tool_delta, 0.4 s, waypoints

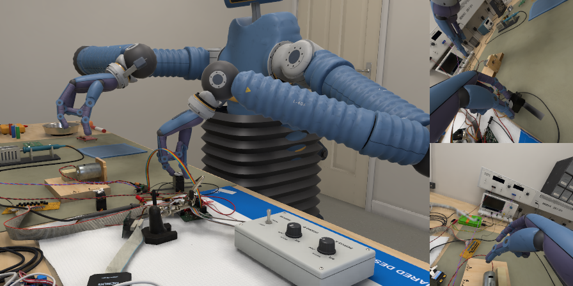R -310 136 883, -16 86 -49, -93 -30 -22, 19, tips 16 16 144, 15 65 142, 6 35 80, -9 31 71. L -84 245 896, 0 100 0, 100 0 -5, 11, tips 11 -21 145, 25 -57 142, 6 -37 74, -9 -34 65. Camera 292, 0 19 98, 100 -1 0

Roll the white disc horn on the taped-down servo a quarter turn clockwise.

R500500500500500500498t499502500m500499501r500500499 L501500501500500500506t504504500i491496500m501500502r500500499
